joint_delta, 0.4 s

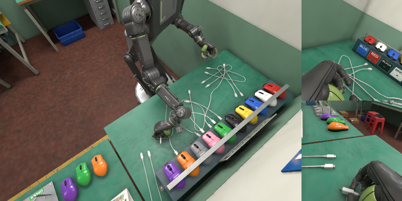R joints 31 17 9 61 -36 -100 135, 463 -550 12, 25 -42 -87, -85 -53 1, 0, tips 18 34 106, 19 53 109, 7 44 63, -10 42 57, -22 41 51. L joints -18 16 -24 128 -15 -40 95, 402 72 95, 50 -72 -47, -82 -57 0, 10, tips 17 -29 106, 17 -65 108, 6 -43 74, -10 -40 66, -21 -39 59. Torso joints 459. Base. Camera 588 -716 855, -34 34 -87, 77 63 -5

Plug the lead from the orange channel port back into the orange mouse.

R501502501521498483485500t501506497i502493496m500501499r500501498l500501499 L500500500500500500500501t500501500i500500500m500500500r500500500l501500499 B500500500
